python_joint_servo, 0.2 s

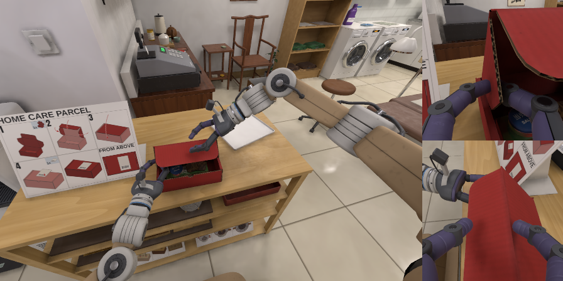R joints 73 30 -58 76 -67 14 142, 493 -71 210, 10 80 -59, 99 -14 -3, 46, tips 0 -31 146, 0 31 146. L joints 15 10 -54 91 33 -13 103, 526 58 116, 95 -30 -6, -31 -95 0, 0, tips 0 6 145, 0 -8 144. Torso joints 498. Base. Camera 101 -23 583, 70 -19 -68, -27 -96 0
right.servo_j([1.269, 0.520, -1.005, 1.334, -1.175, 0.248, 2.473])
right.gripper.move(0.046)
right.move_thumb(0.000, -0.031, 0.146)
right.move_index(0.000, 0.031, 0.146)
left.servo_j([0.254, 0.172, -0.934, 1.589, 0.574, -0.232, 1.801])
left.gripper.move(0.000)
left.move_thumb(0.000, 0.006, 0.145)
left.move_index(0.000, -0.008, 0.144)
torso.move(0.498)
base.move(0.000, 0.000, 0.000)

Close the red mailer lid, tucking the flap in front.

right.servo_j([1.479, 0.331, -1.288, 0.911, -1.232, 0.486, 2.276])
right.move_index(0.000, 0.031, 0.147)
left.servo_j([0.254, 0.174, -0.933, 1.588, 0.570, -0.233, 1.804])
left.move_thumb(0.000, -0.017, 0.129)
left.move_index(0.000, 0.020, 0.130)
